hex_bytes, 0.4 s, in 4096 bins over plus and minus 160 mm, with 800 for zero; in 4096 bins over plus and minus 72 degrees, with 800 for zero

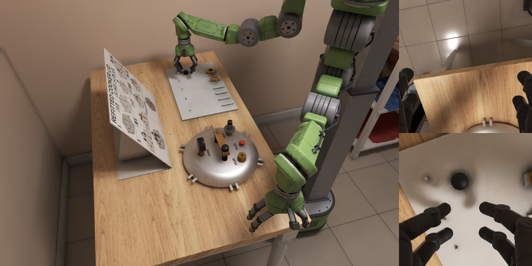R -95 892 1324, 0 100 -1, 100 0 -1, 35, tips 19 -26 146, 18 26 147, -18 26 146, -18 -25 146. L 195 791 420, 0 100 1, -100 0 -7, 126, tips 18 74 147, 18 -74 147, -18 -74 147, -18 74 147. Base. Camera 1730, -2 72 70, 100 3 0

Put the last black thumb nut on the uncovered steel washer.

9327AA8D98007FC7EEB858008008008008008008008008008008008007FA8017FD800800800000800800800800800800800800800800800800800800800
